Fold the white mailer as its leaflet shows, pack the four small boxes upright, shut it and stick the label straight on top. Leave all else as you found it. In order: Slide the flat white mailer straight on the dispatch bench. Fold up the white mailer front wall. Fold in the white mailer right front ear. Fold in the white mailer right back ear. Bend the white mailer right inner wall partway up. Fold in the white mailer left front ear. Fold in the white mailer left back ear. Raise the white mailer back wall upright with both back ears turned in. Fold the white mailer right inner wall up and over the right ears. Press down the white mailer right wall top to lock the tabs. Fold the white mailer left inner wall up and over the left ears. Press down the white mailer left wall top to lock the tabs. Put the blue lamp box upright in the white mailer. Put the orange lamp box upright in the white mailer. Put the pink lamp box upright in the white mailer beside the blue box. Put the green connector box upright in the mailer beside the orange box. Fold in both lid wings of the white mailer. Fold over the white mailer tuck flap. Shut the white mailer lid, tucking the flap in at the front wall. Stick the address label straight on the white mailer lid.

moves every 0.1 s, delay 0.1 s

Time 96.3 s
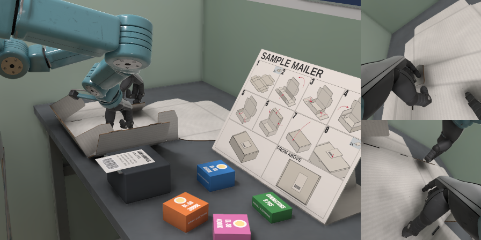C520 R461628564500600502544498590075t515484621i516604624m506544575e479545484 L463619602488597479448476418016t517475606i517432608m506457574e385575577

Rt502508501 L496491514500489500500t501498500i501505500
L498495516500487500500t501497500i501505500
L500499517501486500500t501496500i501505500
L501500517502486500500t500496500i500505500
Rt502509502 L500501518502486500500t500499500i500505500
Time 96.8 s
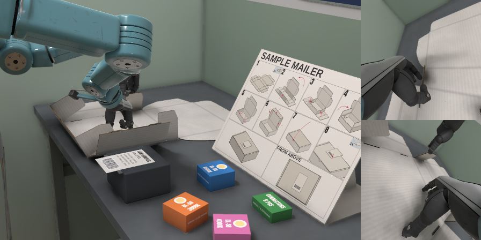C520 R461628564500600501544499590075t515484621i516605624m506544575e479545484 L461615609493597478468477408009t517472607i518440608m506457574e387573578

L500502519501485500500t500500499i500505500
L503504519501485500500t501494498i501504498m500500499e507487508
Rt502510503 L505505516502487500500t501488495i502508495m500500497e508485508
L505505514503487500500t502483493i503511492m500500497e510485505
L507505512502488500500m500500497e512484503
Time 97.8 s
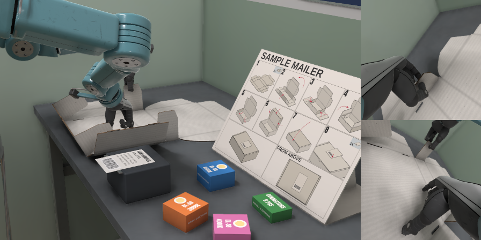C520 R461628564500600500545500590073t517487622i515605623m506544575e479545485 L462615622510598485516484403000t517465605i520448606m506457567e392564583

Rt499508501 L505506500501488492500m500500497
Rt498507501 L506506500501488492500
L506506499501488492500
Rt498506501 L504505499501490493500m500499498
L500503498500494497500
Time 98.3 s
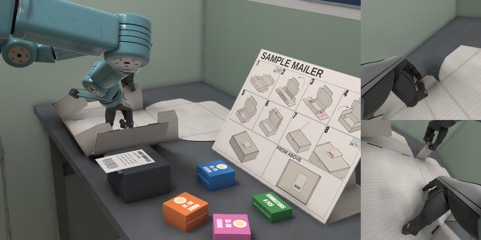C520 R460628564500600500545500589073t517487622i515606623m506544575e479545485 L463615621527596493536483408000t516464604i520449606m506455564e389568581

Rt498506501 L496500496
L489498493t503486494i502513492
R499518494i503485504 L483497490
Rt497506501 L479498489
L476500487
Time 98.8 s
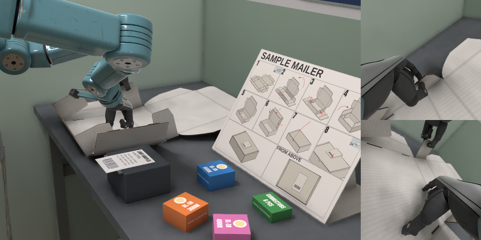C520 R461628564500600501545500590073t517486622i515605624m506544575e479545484 L458613618529596494539483409000t517463606i520448607m506455563e385573581

L474504485t502486491i502514490
L473508485e472519498
Rt496507501 L473513485e472517498
L475517485
Ri501485503 L478520487i502513492
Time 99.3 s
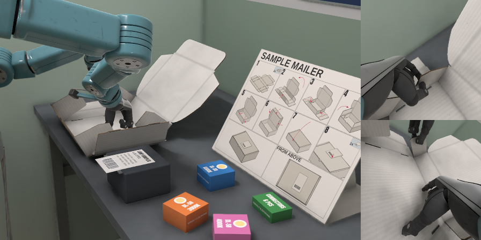C520 R460628564500600501544499590073t516486621i516605624m506544575e479545484 L445616612529595495539483409000t518464606i520449606m506455563e372583579

L483523489
L488524492
L493523494t501485490i502512494
L498518497
L500514498i502510497
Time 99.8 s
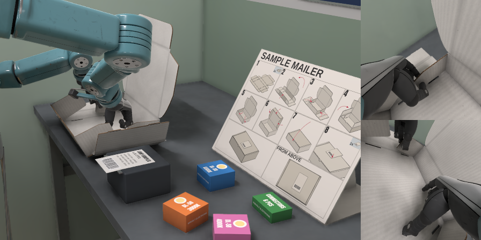C520 R460628564500600501544499590073t516486621i516605624m506544575e479545484 L438626608529595495539483410000t518465606i520450604m506455563e363588576

Ri501485504
hold
Rt496507501
Lt501483489
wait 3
R499500492499505500500 L504511500
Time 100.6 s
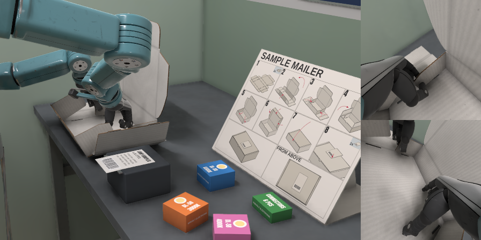C520 R460628564500600501544500590073t515486621i515605624m506544575e479545484 L437627608530595495539483410000t517465606i520450604m506455563e362589576

R496480489499511500500 L504516500
R495460490500515500500t499501501e507482496 L502517499
R496449491500517500500t502496501i499506499e507474500 L500519499t502485492i502511494
R499454488499518500500t503496501i499513497e506477499 L500519499
R502463485498519501500i499512497e505483497
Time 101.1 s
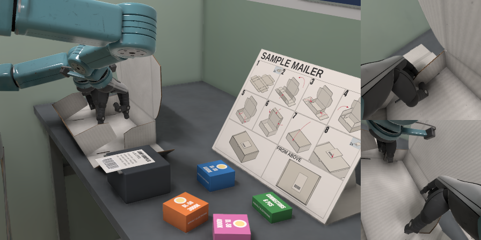C520 R458611559499600501564500577066t513489623i516596627m506544575e481539482 L438630608531595495539483409000t518465605i520450604m506455562e362589575

R505470483498520501500i499507498e505486496
R507476482498520501500t501499500e504489496 L501516499498501502500
R508481481498520502500e504492494
R509485479499520502500e504495492
R508489478499519502500e503497493
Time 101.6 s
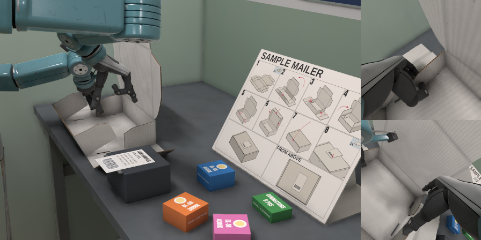C520 R460597548497600499587503549072t515487623i515605624m506544575e484532480 L438630608531595495539482410000t518465604i520450603m506455562e362589575

R507492478498519501500
R506496477498520501500
R505499476499520501500
R505502474499520501500e503495492
R504504474499519501500e503486495
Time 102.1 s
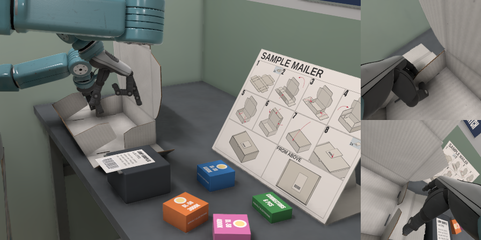C520 R463594535494600500599506515072t515487623i515605624m506544575e486533475 L438630608531595495539482410000t518465604i520450603m506455562e362589575

R503505473499519501500e503487495
R503507473499519501500e503497492
R503507475499518501500e502498492
R502506480499515501500e502495494
R502504489499509501500e501495497
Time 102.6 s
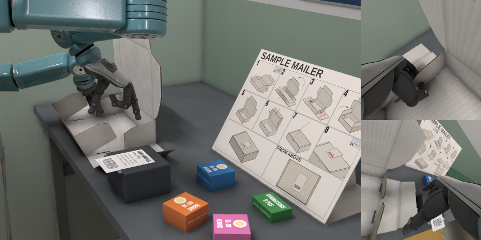C520 R464596520493600502598507481072t515487623i515605624m506544575e487529471 L438630608531595495539482410000t518465604i520450603m506455562e362589575

hold
hold
R501501502500500500500
hold
hold
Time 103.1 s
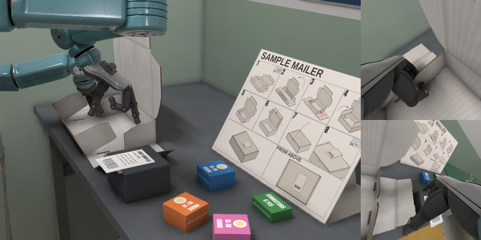C520 R464596518493600502597507476072t515487623i515605624m506544575e487528471 L438630608531595495539482410000t518465604i520450603m506455562e362589575

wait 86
Ri502500500m499501511
Ri504500500m498514534
Ri505501500m498537546
Ri504501500m499557536
Rm500541516
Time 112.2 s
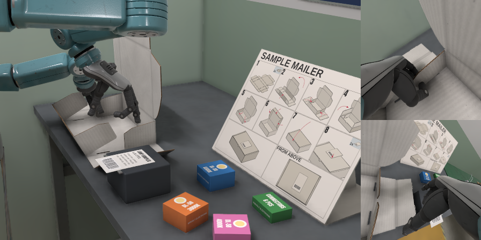C520 R464596518493600502597507476084t515487623i520606624m504567618e487528471 L438630608531595495539482410000t518465604i520450603m506455562e362589575

Rm500523501
Rm500512499
hold
hold
R500507516500498500500
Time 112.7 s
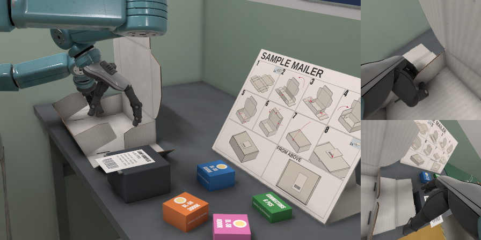C520 R464596518493600502597507476096t515487623i521606624m504606625e487528471 L438630608531595495539482410000t518465604i520450603m506455562e362589575

R498512531500495500500
R497516541499493500500
R496519543499492500500
R496528537500491500500e487512527
R496536528501491500500e488516521
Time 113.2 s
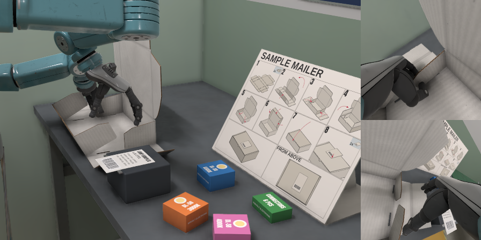C520 R462604535493600500599507486096t515487623i521606624m504606625e483532482 L438630608531595495539482410000t518465604i520450603m506455562e362589575

R495535521501493500500e489518516
R493529517501495501500e489517513
R492517516
R492508517500499500500
R492503518
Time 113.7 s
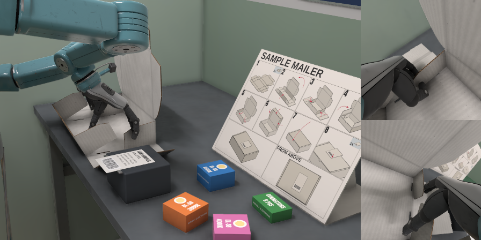C520 R458617544493600500600507495096t515487623i518608623m504606625e477539491 L438630608531595495539482410000t518465604i520450603m506455562e362589575

R492502518i503496502
R494502515i505493503
R496499510i507491504
R498487505i509489505
R501473500i510488505e509480494
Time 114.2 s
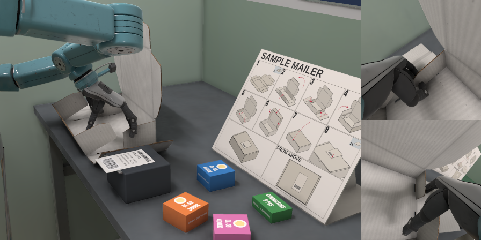C520 R456617547494600500600506492096t515487623i514612621m502607625e474541495 L438630608531595495539483410000t518465604i520450603m506454562e362589575

R505465492500498501500i509487505e514475488
R510463483500501501500i508489504e517475481
R517467473500503501500i505495502e519478472
R523474468499505500500i499504499e519482466
R528484467499507500500i496506498e517487463
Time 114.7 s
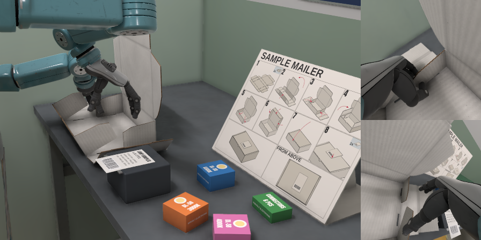C520 R461599538493600502599507490096t515487623i526599626m504607625e481530487 L438630608531595495539482410000t518465605i520450603m506455563e362589575

R531492467499507500500i496506498e514491462
R530497470499507500500e511494464 L500515498
R526499475499506500500e508495469
R516500486
R507501496
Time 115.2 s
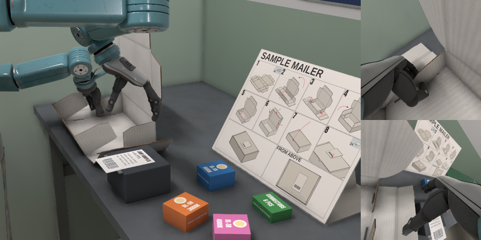C520 R475595522493600502597507478096t515487623i521606624m504607625e488525468 L438630608531595495539482410000t518465605i520450603m506455563e362589575

hold
hold
R503511498500504501500
R506521494500508501500
R507530493500509501500
R505534495500509501500
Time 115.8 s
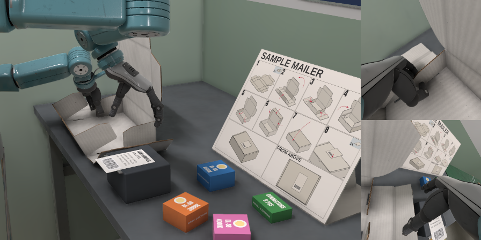C520 R477599520493600502596508473096t515487623i521606624m504607625e488528466 L438630608531595495539482410000t518465605i520450603m506455563e362589575

R502535499
R500531504e496514508
R497514510
R495495516
R491480522
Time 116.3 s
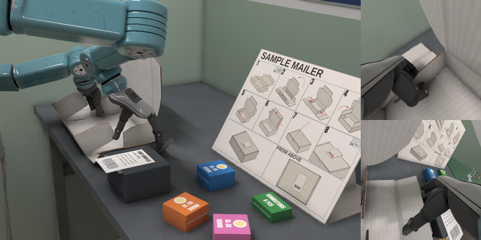C520 R477614520492600503593508465096t515487623i521606624m504607625e487536469 L438630608531595495539482410000t518465605i520450603m506455563e362589575

R489473527
R489476528
R490483527500500501500
R490487526i501498501e493493522
R490488525e492492523
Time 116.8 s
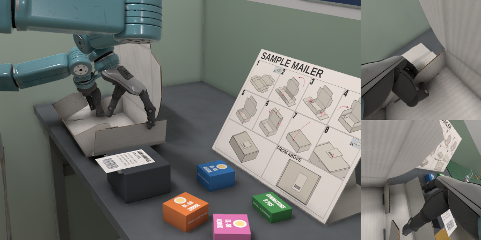C520 R471602533492600503593509465096t515487623i521607624m504607625e484532479 L438630608531595495539482410000t518465605i520450603m506455563e362589575

R490491526
R489495528
R489497528
R490497525
R499500506
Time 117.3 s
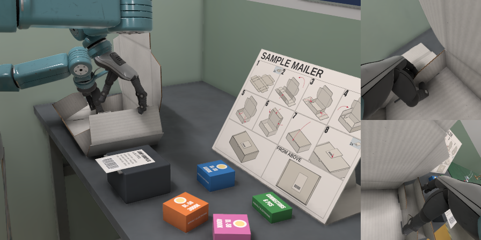C520 R465597546492600503593509465096t515487623i521606624m504607625e478531492 L438630608531595495539482410000t518465605i520450603m506455563e362589575

R509503486
R514505475
R514507473e514497474
R514513471
R514518469
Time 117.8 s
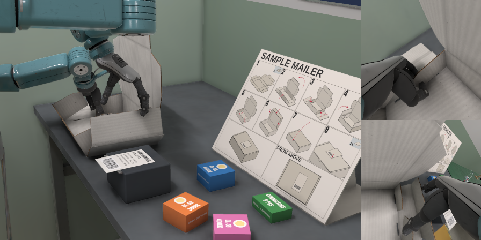C520 R468598540492600503593509465096t515487623i521606624m504607625e482530486 L438630608531595495539482410000t518465605i520450603m506455563e362589575

R514522468
R510521468
R491515472
R474507478e500506496
R478503488i499501500
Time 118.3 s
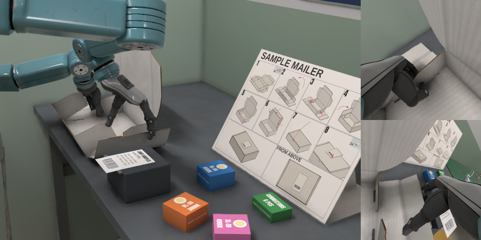C520 R471607523491600503593509466096t515487623i522605624m504607625e486534472 L438630608531595495539482410000t518465605i520450603m506455563e362589575

hold
hold
hold
R499505502500500501500
R496508504501500502500
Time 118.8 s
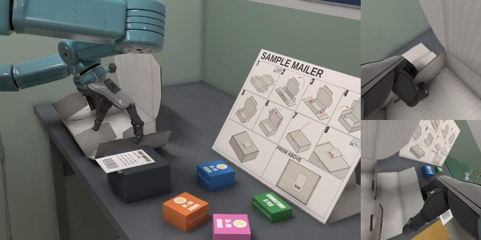C520 R465608519492600503593509465096t515487623i521604625m504607625e486535472 L438630608531595495539482410000t518465605i520450603m506455563e362589575

R494503508501500502500
R492495514500498502500
R487488522500495501500i501500500
R483484529500493499500
R482485531499489498500e488491533
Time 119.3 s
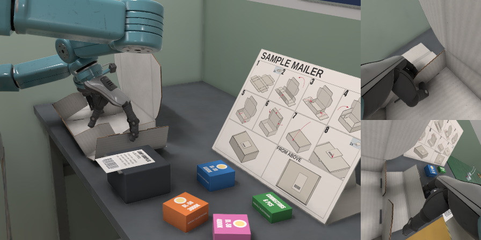C520 R461606524489599504594511468096t515487623i521607624m504607625e485536477 L438630608531595495539482410000t518465605i520450603m506455563e362589575

R482489530498486497500e488490531
R485494524499485498500e490494522
R489497519500486499500e493495514
R492498517500487500500
R492498516500488501500
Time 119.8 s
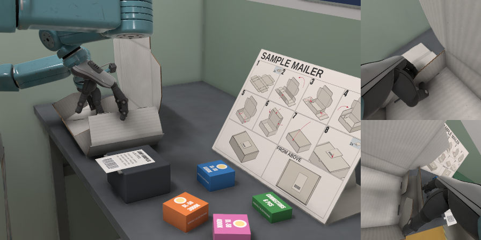C520 R452600537494600500599506491096t515487623i521606624m504607625e479532490 L438630608531595495539482410000t518465605i520450603m506455563e362589575

R492501515499488501500i501499500
R493504515498487501500
R494506514497487500500
R494507513497487500500
R495509510496487498500
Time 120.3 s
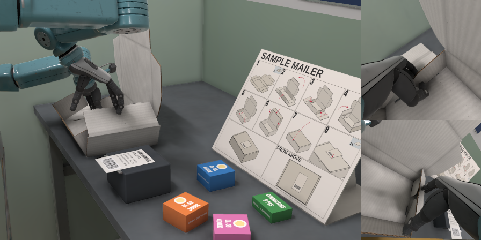C520 R448601544494600496599507513096t515487623i521605624m504607625e476531495 L438630608531595495539482410000t518465605i520450603m506455563e362589575

R496511507496488496500
R497512506495488495500
R497514506495488495500e490500513
R496520507495490492500e485505517
R496525506495491490500e482518516
